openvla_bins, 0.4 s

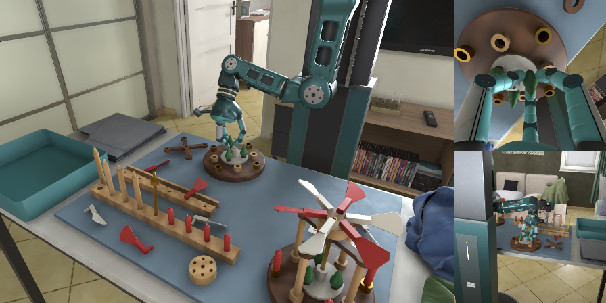R 9 -30 996, 12 83 54, 55 -51 66, 18, tips 0 -17 151, 15 9 151, -15 9 152. Base. Camera 566, 1 -86 -52

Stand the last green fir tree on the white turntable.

128 130 129 128 128 128 6 128 128 128 128 128 128 128 128 128 128 128 128
